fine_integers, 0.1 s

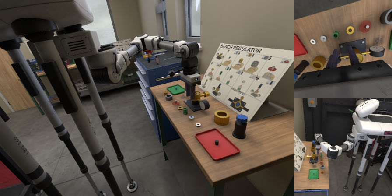R 609 -67 939, 0 0 -100, 0 100 0, 32. Base. Camera 309 -633 1282, 12 88 -46, 96 -22 -17
60949,-6665,93943,-6,-31373,-22,3170,0,0,0

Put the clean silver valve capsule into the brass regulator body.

61654,-1416,93943,-4,-31363,-87,3170,-20,-2,-1
